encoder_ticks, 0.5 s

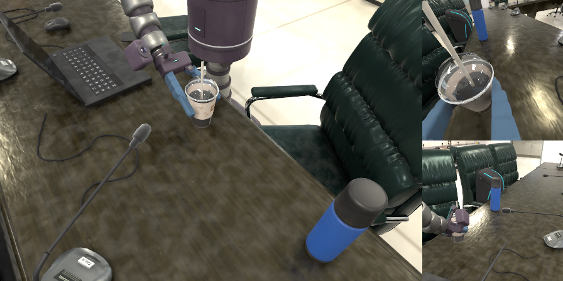R joints -36 22 31 27 64 12 5, 423 409 834, 0 86 -52, 100 0 0, 84. Torso joints 234. Camera 768 942 1449, -40 -51 -76, -81 59 3
1634,2294,2405,2355,2772,2187,2107,84,234

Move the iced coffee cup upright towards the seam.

1660,2287,2388,2363,2790,2183,2103,76,235
